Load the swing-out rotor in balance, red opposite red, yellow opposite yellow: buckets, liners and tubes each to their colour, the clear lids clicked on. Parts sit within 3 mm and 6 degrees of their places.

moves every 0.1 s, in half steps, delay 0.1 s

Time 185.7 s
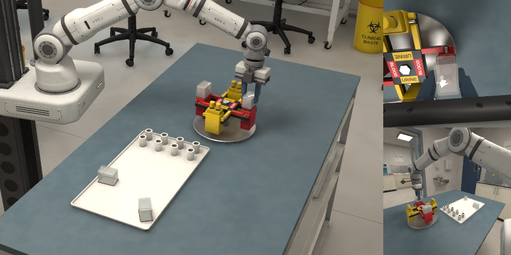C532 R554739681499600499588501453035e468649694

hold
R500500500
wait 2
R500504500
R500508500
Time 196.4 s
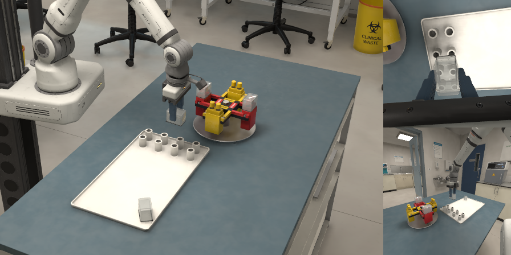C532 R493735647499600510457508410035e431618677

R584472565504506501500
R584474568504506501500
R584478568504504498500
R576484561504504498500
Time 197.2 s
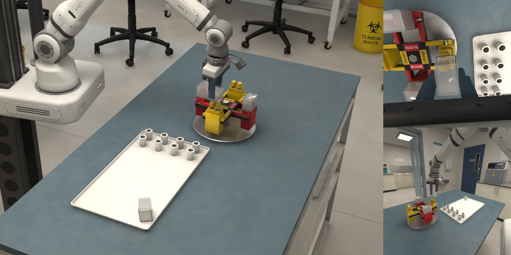C532 R523727670499599515452513413035e445625686

R503504503
R500502500
hold
hold
R500516500500498500500
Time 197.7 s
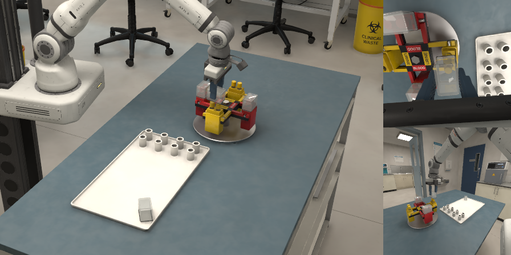C532 R524728671499599516452513413035e447626686

R500530497
R500538497
R501532496
R501522498
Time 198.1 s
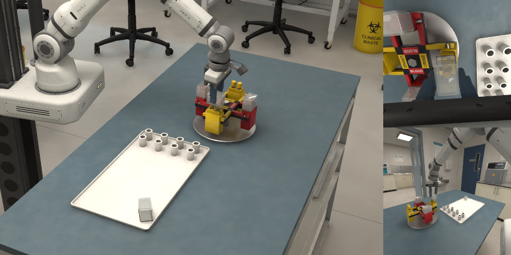C532 R524733671499599516453513413035e449628685

R500512500
R497508503
R498504506
R497504507
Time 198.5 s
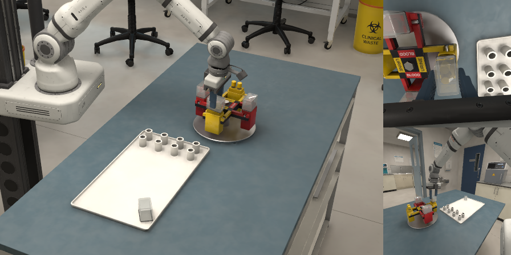C532 R524737671499599516453513413035e450629685

R497504507497500500500
R498506506493500499500
R500508503488500498500
R500506500486500499500
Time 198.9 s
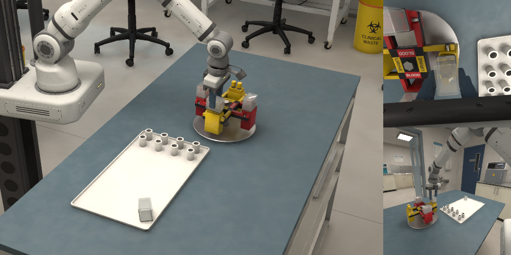C532 R524738672500599513453511413035e450629686

R501502498483500499500
R500500500486500499500
R500500500490500500500
hold
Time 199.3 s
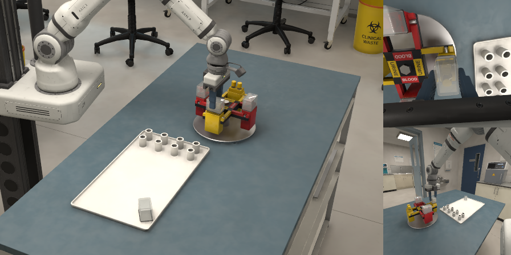C532 R524739672500600502453502412035e450628689

R500500500
R500500500498500499500
R500500500
hold
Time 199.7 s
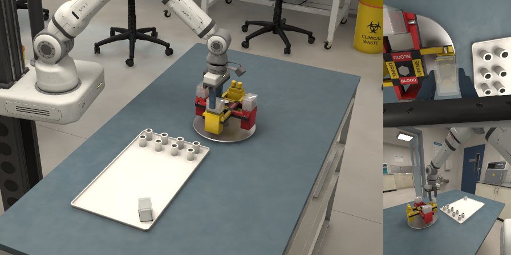C532 R524739672500600500453500412035e450627690

hold
R499504502
R499508502
R499514502
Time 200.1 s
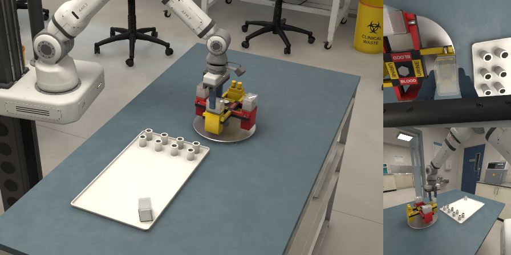C532 R524739672501600500453500412035e450627690

R500518500
R500520500
R500528500
R500530500
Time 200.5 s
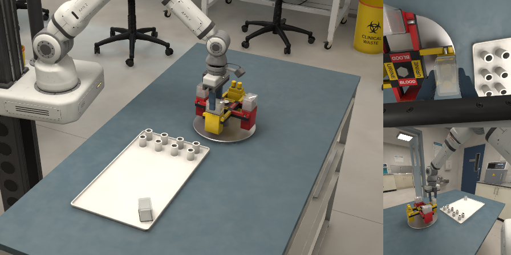C532 R524740672501600500453500412035e450628690

R500528500
R500522500
R500512500
R500502500
R500494500
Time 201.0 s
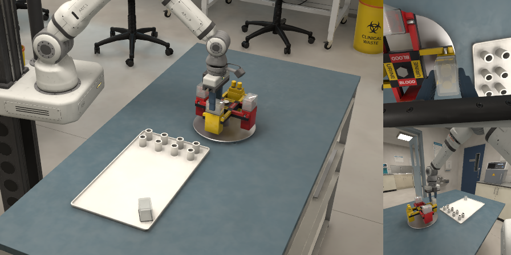C532 R524741672501600500453500412035e450628690

R500490500
R500488500
hold
hold
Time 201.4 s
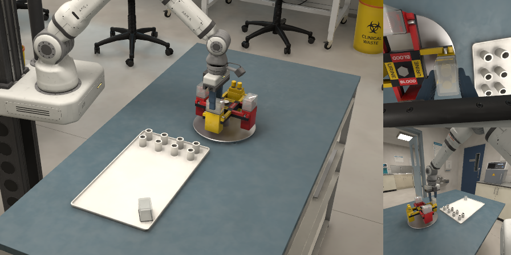C532 R524740672501600500453500412035e450628690

hold
R500502500
R500506500
R500506500
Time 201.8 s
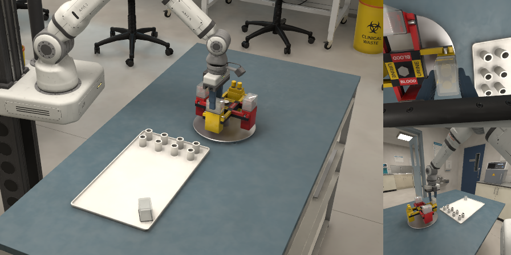C532 R524740672501600500453500412035e450628690

R498502499500500500511
hold
hold
hold
